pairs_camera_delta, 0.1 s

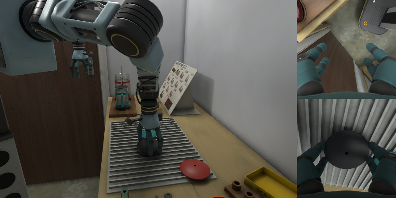R 4 175 734, 1 95 32, -42 -29 86, 87, tips 19 -51 131, 19 52 132, -19 52 131, -19 -52 132. L -383 -146 1085, 1 95 32, -44 29 -85, 80, tips 19 48 131, 19 -48 131, -19 -48 131, -19 48 131. Base. Camera 1201, -1 -95 -32

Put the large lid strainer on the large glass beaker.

R: position x=-4 y=-46 z=+10 rotation rx=+0.0 ry=-1.0 rz=-0.3 grip=-15 thumb thumb_x=+0 thumb_y=+7 thumb_z=+1 index index_x=+0 index_y=-12 index_z=+1 middle middle_x=+0 middle_y=-11 middle_z=+2 ring ring_x=+0 ring_y=+13 ring_z=+1 | L: position x=+0 y=+0 z=+0 grip=+1 thumb thumb_x=+0 thumb_y=+0 thumb_z=+0 index index_x=+0 index_y=+0 index_z=+0 middle middle_x=+0 middle_y=+0 middle_z=+0 ring ring_x=+0 ring_y=+0 ring_z=+0 | base forward=+0 left=+0 turn_left=+0.0
